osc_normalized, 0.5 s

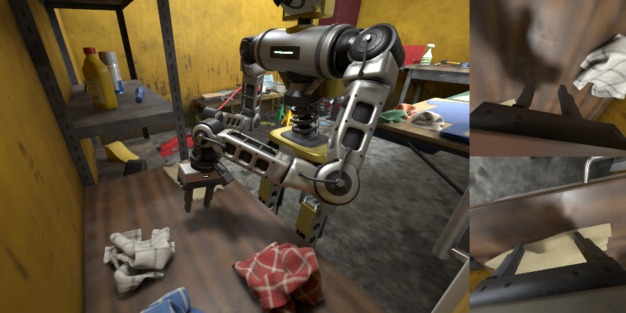R 316 -152 835, 21 1 -98, -5 100 0, 99. L 434 56 878, 20 -8 -98, 98 -1 20, 44. Base. Camera 590 516 1269, -46 -76 -46, -85 52 -2

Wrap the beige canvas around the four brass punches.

[-0.069, -0.003, -0.007, 0.021, 0.004, -0.075, -0.79, 0.000, 0.000, 0.000, 0.000, 0.000, 0.000, 0.20, 0.000, 0.000, 0.000]
